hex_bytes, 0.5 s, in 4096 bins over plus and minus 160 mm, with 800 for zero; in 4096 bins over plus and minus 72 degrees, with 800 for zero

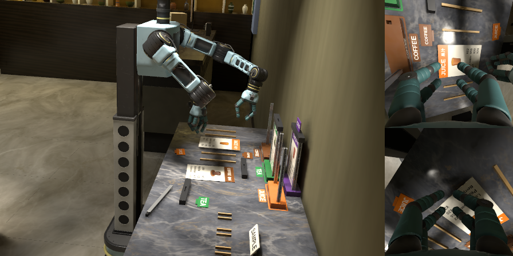R 63 705 1952, 1 100 1, 78 -1 63, 14, tips 18 -15 131, 19 15 131, -19 15 131, -19 -15 131. L 285 606 1908, -28 96 -9, -96 -27 10, 29, tips 19 23 131, 19 -23 131, -19 -23 131, -19 23 131. Base. Camera 782, 2 34 94, 100 -5 0

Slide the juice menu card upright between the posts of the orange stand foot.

8008018048077FE802DE880080080080080080080080080080080080082A7F389E7C179C7FEBCE800800800800800800800800800800800800800800800
